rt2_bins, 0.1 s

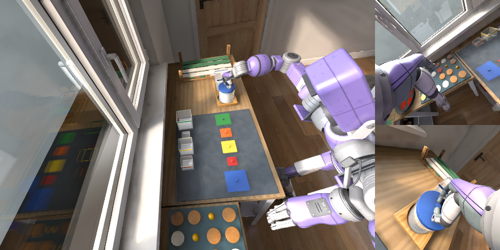R 431 -553 118, 2 -2 -100, 35 -94 3, 6, tips 17 32 107, 19 60 108, 6 45 62, -10 43 56. L 406 271 338, 0 0 -100, -100 0 0, 96, tips 15 12 123, 21 -106 124, 4 -106 125, -13 -107 122. Base. Camera 626 380 915, 8 -63 -77, -99 5 -13

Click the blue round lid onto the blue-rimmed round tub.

0 128 131 131 128 128 129 230 128 128 128 128 128 128 128 128 128 128 128 128 128 128 128 128 128 128 0 128 128 128 128 128 128 128 128 128 128 128 128 128 128 128
